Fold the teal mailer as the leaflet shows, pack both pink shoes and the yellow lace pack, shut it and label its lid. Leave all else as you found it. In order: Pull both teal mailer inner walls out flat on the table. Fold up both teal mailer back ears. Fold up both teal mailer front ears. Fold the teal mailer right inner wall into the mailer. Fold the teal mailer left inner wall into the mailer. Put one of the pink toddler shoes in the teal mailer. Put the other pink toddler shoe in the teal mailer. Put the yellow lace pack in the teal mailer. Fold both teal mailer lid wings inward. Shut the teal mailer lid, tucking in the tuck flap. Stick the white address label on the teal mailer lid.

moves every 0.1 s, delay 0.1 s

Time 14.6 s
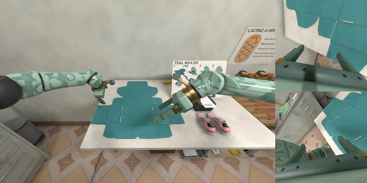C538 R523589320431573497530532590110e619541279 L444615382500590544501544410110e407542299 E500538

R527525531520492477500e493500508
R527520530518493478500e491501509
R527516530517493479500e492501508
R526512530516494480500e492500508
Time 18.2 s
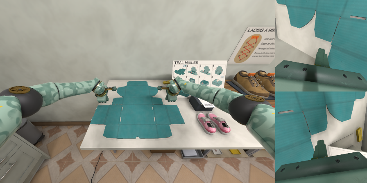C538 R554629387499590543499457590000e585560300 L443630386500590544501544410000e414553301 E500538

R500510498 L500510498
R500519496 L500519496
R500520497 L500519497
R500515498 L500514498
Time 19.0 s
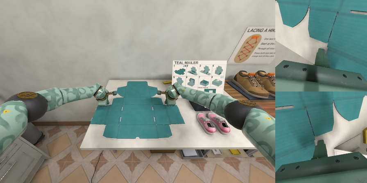C538 R554638386499590543499457590000e583565300 L443638385500590544501544410000e416558301 E500538

hold
R500502500
R500504500
hold
hold
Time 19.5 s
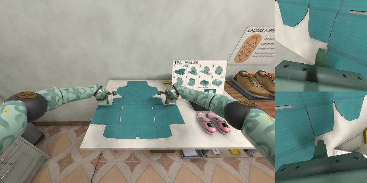C538 R554639386500590544499456590000e583566300 L443638386500590544501544410000e416558301 E500538

R500501487 L501502487
R500501474 L501501474
R500500465 L500502464499500500500
R500501461 L500502461
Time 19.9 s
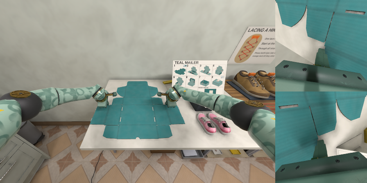C538 R555638380500590544499456590000e592564296 L444637379500590545501545410000e408554299 E500538

R500502462 L500502462
R500503462 L501503462
R500503461 L500503461
R500504461 L500503460498501500500
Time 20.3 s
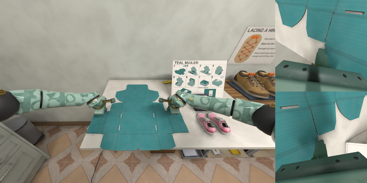C538 R555638364500589545499455589000e603562291 L444637364500589546501546411000e398550294 E500538

R500504461 L500504461
R500504461 L500504462
R500504464498501500500 L500503463
R500504467 L500503467
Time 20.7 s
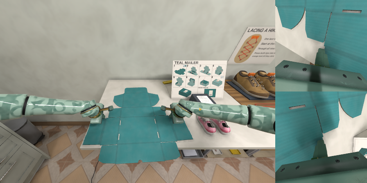C538 R555637349500589545499455589000e610561285 L444637349501589545500545411000e391549289 E500538

R500504473 L500504474
R500504480 L500504480
R500504488 L500504488
L500504494
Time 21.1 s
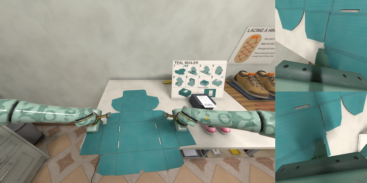C538 R555637340500589545500455589000e613561282 L444637340501589546500546411000e388549287 E500538

R500504497 L500504497498500501500
hold
hold
R500487500 L500486500e501488501
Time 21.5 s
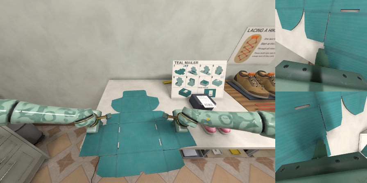C538 R555638340500590544500456590000e613561282 L444637340500589545500545411000e389549287 E500538

R500473503 L500472502
R500475504 L500475503
hold
R500499500
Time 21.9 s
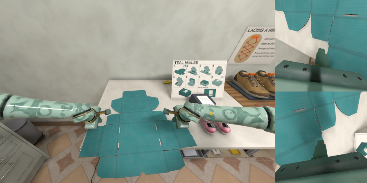C538 R555630341500590544500456590000e614557283 L444629340500590544500544410000e388543287 E500538

hold
R500499500
hold
B496500500
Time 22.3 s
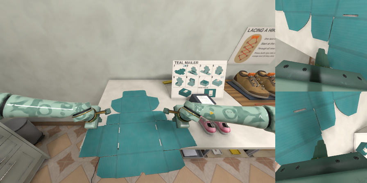C538 R555630341500590543500457590000e614557283 L444629340500590544500544410000e388543287 E500538

B485499500
B475498500
L501497496 B474498501
B484498501
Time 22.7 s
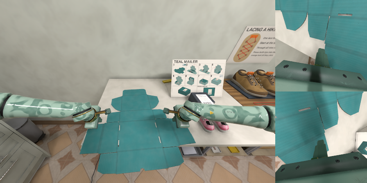C538 R555630341500590543500457590000e614557282 L444629340500590544500544410000e388543286 E500538

hold
hold
hold
hold
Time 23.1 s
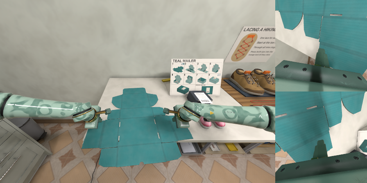C538 R555630340500590543500457590000e614557281 L444630340500590544500544410000e388543286 E500538

hold
hold
R500503519497498500500
R499505536493496500500
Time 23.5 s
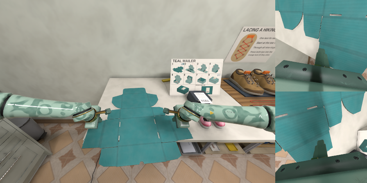C538 R555630341500590543500457590000e613557284 L444629340500590544500544410000e388543287 E500538

R499506544492495500500
R499506542493495500500
R499510531495496500500
R499513519497497500500
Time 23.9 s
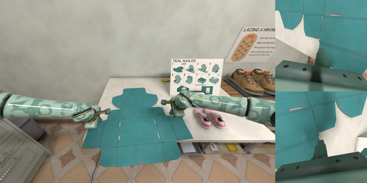C538 R554633359497595532493467594000e602559292 L444629340500590544500544410000e388543287 E500538

R500514508
R501512500
R501507490501501500500
R501502482500502500500
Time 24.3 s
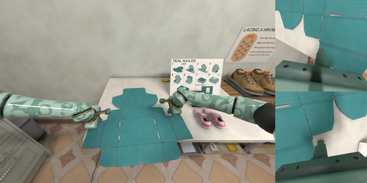C538 R554639362497595531492469595000e601561292 L444629340500590544500544410000e388543287 E500538

R501502478499503500500
R501502478499504500500
R502502478499505500500
R501503480499505500500
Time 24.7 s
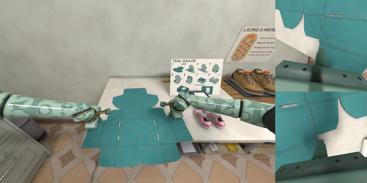C538 R555639354498595532496468595000e605561289 L444629340500590544500544410000e388543287 E500538

R501503486499504500500
hold
hold
hold
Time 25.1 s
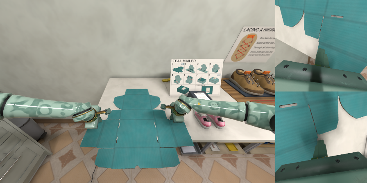C538 R555639350500595532500468595000e607561288 L444629340500590544500544410000e388543287 E500538

R493487492 L498502516495494494520
R485474484498500501500 L496504531490488487540
R478475472496499505500 L497504531488485483540
R474487456492498510500 L498502522487483481527
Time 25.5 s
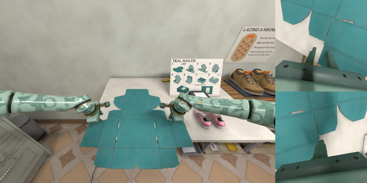C538 R550631343497596529501471596000e608557288 L443631350508594533519531407042e390546288 E500538

R472495444490498513500 L500500514486481480500
R471498438490498514500 L500498510484480478500
R470500436489497514500 L498497508484480477500
R469500436489497515500 L497497507484480477500
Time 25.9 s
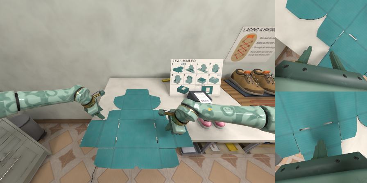C538 R537630319478596515502485599000e614560282 L442631355531594516550499413060e390553288 E500538

R470500436489497515500 L498496505483479477500
R472501440489497515500 L499496504483479477500
R479510456492498510500 L500495505484480477500
R485519474496499506500 L499495505484480477500
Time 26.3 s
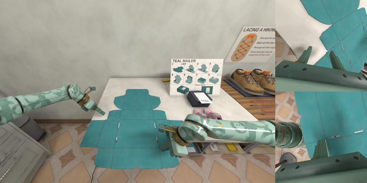C538 R526632296460592501500498600000e617567277 L442629357557582507566459437060e391560288 E500538

R491523488e495512500 L499495505483479477500
R497523496e495509501 L499495506483479477500
R500521501e496509499 L499494506483480477500
R500519501 L500495505484481479500
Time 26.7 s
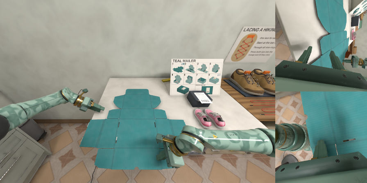C538 R524641293458591500500500600000e615572276 L442627359579560509560425473060e393568287 E500538

R500511500 L513498500490490487500
L526502495496500495500
L534502493498505498500
R501501500 L534503492498506499460
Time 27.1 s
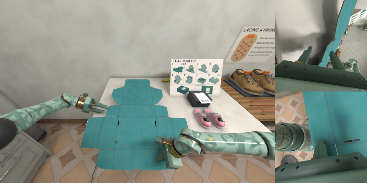C538 R524644293458591500499500600000e615573276 L451627358586551508551416485060e396571287 E500538

L527501493499505500460
L520498495499504500460
L512494497
L507492498
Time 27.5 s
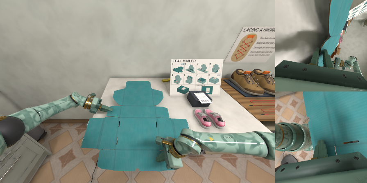C538 R524644293458591500499500600000e615573276 L460626357587550502549415483005e398572289 E500538

L501492499
R499502501 L500491500
L499495500
hold
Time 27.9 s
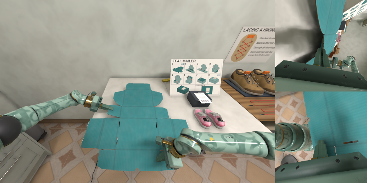C538 R524644293457591500499500600000e615573276 L460622356587550503549415484003e396570289 E500538

hold
R503478507 L499506500511500504500
R508457514499500500540 L500510499522499506500
R514455522498503504540 L500507495527499506500
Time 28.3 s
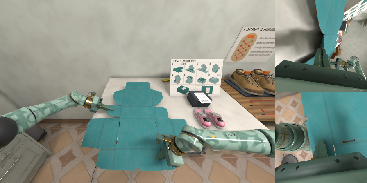C538 R526635295458591500500500600005e617568276 L461625356585552511553420472003e392571285 E500538

R521465530495507508540 L500504493528498506500
R529478541492511513524 L501501491529498506500
R535486549490514517500 L501499489529498506500
R538490553490516518500 L501499487528497506500
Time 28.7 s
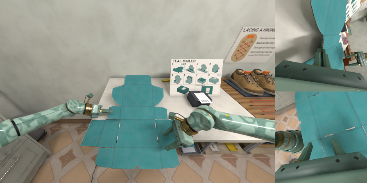C538 R537625312442582498513512598060e624563269 L461625353580547536559441445004e383574274 E500538

R537491554490516518495 L501500487525497505500
R532494552490516518500 L501501491516499504500
R525499548490515518500
R516506546492514515500 L500503499501501503500
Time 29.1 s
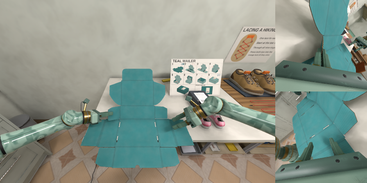C538 R551623334423564502529533590055e622567270 L461623350578539550563457435004e379578266 E500538

R508512545493512513500
R502516543493511512500
R498518539494510511500
R497512524496506506500
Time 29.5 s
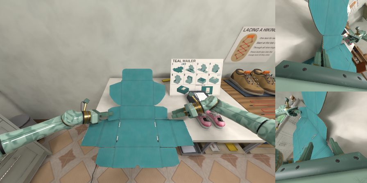C538 R553628352413549510536548580055e609576280 L461623350577539550563458435004e379577266 E500538

hold
R499500500500501500500
hold
hold
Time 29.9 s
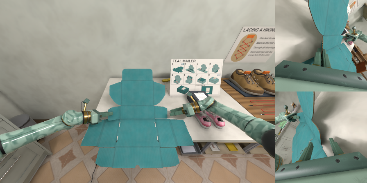C538 R553630354413547511537549579055e607577281 L461623350577539550563458435004e379577266 E500538

hold
hold
R483500500
R468499500500500500460
R466499499500500500460
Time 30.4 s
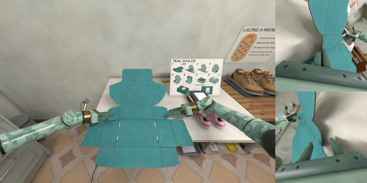C538 R546630354413547511537549579054e606578282 L461623350577539550563458435004e379577266 E500538

R474498498500501500460
R484497496500500500477
R492496494
R498500495
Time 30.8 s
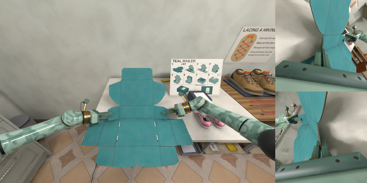C538 R539628353412547511536550578003e606579282 L461624350577539550564458435003e379578266 E500538

R499500496
hold
hold
hold
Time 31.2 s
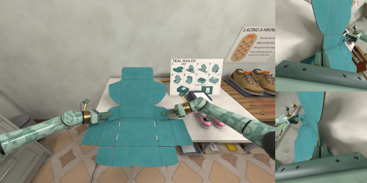C538 R539628352412547512537551578003e607578280 L461623349577540550563458435003e379577266 E500538

R498500493517498500500 L498504498506515504500e506506504
R498500487531495501500 L495506496513530507500
R499500488533486500500 L496505495517536507500
R499501492529476497500 L497503496519535508500
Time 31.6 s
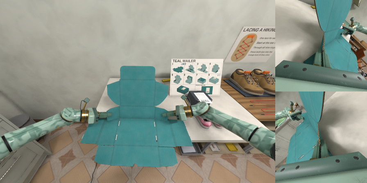C538 R539627349410540519530523593003e611582274 L459625348588539528540474412003e383581269 E500538

R498503496527471494500 L499501498521534508500
R498503498526471492500 L501501498523533507500
R497501498528473492500 L504500497526530508500
R496500498531475492500 L505499496529527508500
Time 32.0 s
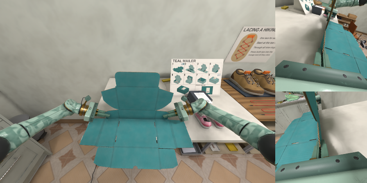C538 R539628347410544498491486599003e604581281 L457626347590543501496511401003e392580279 E500538

R494499497532476492500 L506498495530526509500
R493498496531477490500 L508498494530525509500
R492498496529477487500 L509497494529524513500
R492498495528478484500 L511497494528523516500
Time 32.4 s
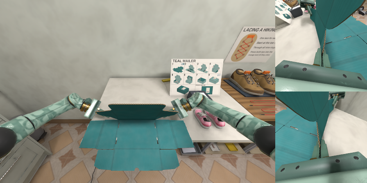C538 R538627346420559491455451575002e604576284 L458626345581557491458548423003e393575283 E500538

R490497495527479482500 L511496494527522518500
R490497494527480481500 L512496493526520520500
R489498493525482479500 L513497492525518522500
R489499493524485476500 L513500491524517524500
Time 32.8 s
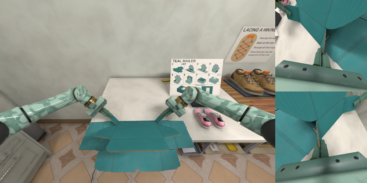C538 R535626344444583498422448536002e606568287 L462624343557582498424552462002e390567285 E500538

R488501492523486475500 L514502489523516526500
R489502492520488476500 L513504489521514525500
R493502495512492485500 L509505493513509516500
R498503499501498497500 L504506496502504504500
